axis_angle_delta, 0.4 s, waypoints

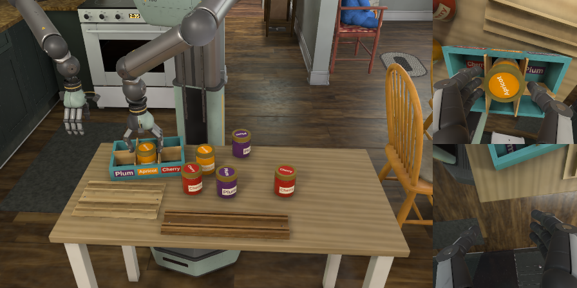R 396 -268 937, 1 0 -100, 97 25 1, 91, tips 0 -55 145, 23 54 146, 0 53 147, -23 54 147. L 415 13 904, -2 4 -100, 46 -89 -4, 82, tips 0 50 145, 23 -48 147, 0 -50 147, -23 -48 147. Base. Camera 1441 691 1703, -78 -31 -55, -36 93 -2

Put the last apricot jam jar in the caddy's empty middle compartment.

right position: 0.0 0.0 0.0; rotation: -0.99 -0.15 -0.01 0.1; gripper: 9.2; thumb: 0.0 0.0 0.0; index: 0.0 0.0 0.0; middle: 0.0 0.0 0.0; ring: 0.0 0.0 0.0
left position: -0.5 1.5 2.6; rotation: 0.03 0.00 1.00 1.8; gripper: 8.6; thumb: 0.0 0.2 0.0; index: 0.0 -0.3 0.0; middle: 0.0 -0.1 -0.1; ring: 0.0 -0.2 0.0
base: 0.0 0.0 0.0
